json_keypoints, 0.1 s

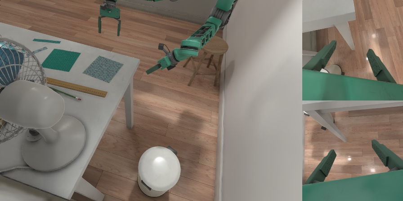R 253 -288 760, 49 25 -84, 51 -86 4, 104. L 309 89 724, 18 -61 -77, -97 3 -25, 88. Base. Camera 897 423 1356, -52 -28 -81, -57 82 9
{"right": {"points": [194.4, -317.6, 859.9, 221.6, -234.3, 757.2, 284.6, -341.0, 762.1]}, "left": {"points": [287.5, 163.0, 816.6, 256.6, 91.0, 710.9, 361.1, 87.9, 737.6]}, "base": [0.0, 0.0, 0.000]}

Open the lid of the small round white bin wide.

{"right": {"points": [194.3, -317.5, 835.9, 221.6, -234.2, 733.1, 284.5, -341.0, 738.1]}, "left": {"points": [287.4, 163.0, 793.6, 256.6, 91.0, 687.8, 361.1, 87.9, 714.6]}, "base": [-0.2, 0.0, 0.000]}
